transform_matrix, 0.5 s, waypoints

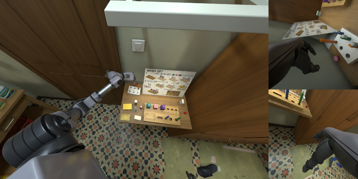R 270 -329 83, 0 0 -100, 100 0 0, 96, tips 15 -12 123, 26 105 124, 5 106 125, -16 106 122, -40 102 103. L 568 448 153, 57 32 -76, -61 79 -12, 23, tips 15 -20 124, 23 -72 126, 5 -43 75, -11 -40 67, -27 -37 59. Base. Head 45 60. Camera 207 48 856, 35 36 -86, 71 -70 0
right matrix: 0.000 1.000 0.001 0.270 1.000 0.000 0.002 -0.329 0.002 0.001 -1.000 0.083; gripper: 0.096; thumb: 0.015 -0.012 0.123; index: 0.026 0.105 0.124; middle: 0.005 0.106 0.125; ring: -0.016 0.106 0.122; little: -0.040 0.102 0.103
left matrix: -0.555 -0.607 0.569 0.568 -0.526 0.786 0.325 0.448 -0.644 -0.119 -0.755 0.153; gripper: 0.023; thumb: 0.015 -0.020 0.124; index: 0.023 -0.072 0.126; middle: 0.005 -0.043 0.075; ring: -0.011 -0.040 0.067; little: -0.027 -0.037 0.059
base: 0.000 0.000 0.000
head: 0.790 1.045

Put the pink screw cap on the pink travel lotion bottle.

right matrix: 0.000 1.000 0.000 0.270 1.000 0.000 0.001 -0.330 0.001 0.000 -1.000 0.083
left matrix: -0.536 -0.579 0.614 0.599 -0.492 0.806 0.330 0.449 -0.686 -0.125 -0.717 0.050; ring: -0.011 -0.041 0.066; little: -0.027 -0.038 0.059
